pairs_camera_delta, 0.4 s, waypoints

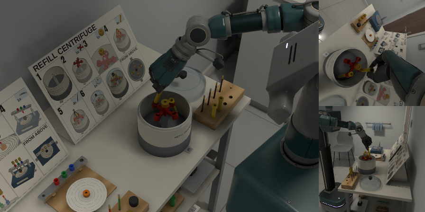R 9 -57 1332, -20 36 91, -65 64 -40, 3, tips 15 34 125, 16 60 126, 6 44 66, -10 42 58, -22 41 53. Base. Camera 1169, 1 -68 -74

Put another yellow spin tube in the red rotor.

position x=-2 y=+6 z=+8 grip=-3 thumb thumb_x=+0 thumb_y=+8 thumb_z=-2 index index_x=+1 index_y=-7 index_z=-2 middle middle_x=+0 middle_y=+0 middle_z=+0 ring ring_x=+0 ring_y=+0 ring_z=+0 little little_x=+1 little_y=-1 little_z=+1 | base forward=+0 left=+0 turn_left=+0.0
